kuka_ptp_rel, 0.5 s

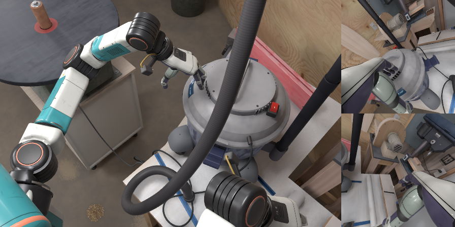R joints 115 8 -77 66 -107 94 -124, 597 49 494, 0 0 -100, 100 0 0, 93, tips 15 -10 122, 21 103 119, 4 105 123, -13 105 119, -28 101 98. L joints 83 82 -39 106 86 -97 21, 421 437 445, 0 -1 -100, -100 -1 0, 93, tips 15 6 122, 21 -101 120, 4 -102 123, -12 -102 120, -28 -100 100. Torso joints 514. Camera 399 -83 1122, -2 53 -85, 100 3 0

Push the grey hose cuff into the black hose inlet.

R: PTP_REL {A1 0.05, A2 -0.06, A3 0.01, A4 -0.10, A5 0.04, A6 0.04, A7 -0.03}
L: PTP_REL {A1 -8.21, A2 8.44, A3 -3.99, A4 17.31, A5 0.39, A6 11.74, A7 22.32}
L: GRIP(50.9)
L: SET_thumb({thumb_x 1.1, thumb_y -31.2, thumb_z -1.9})
L: SET_index({index_x -1.1, index_y 18.2, index_z 2.3})
L: SET_middle({middle_x 0.1, middle_y 12.5, middle_z 0.0})
L: SET_ring({ring_x 0.1, ring_y 11.0, ring_z 0.3})
L: SET_little({little_x 0.2, little_y 8.2, little_z 3.2})
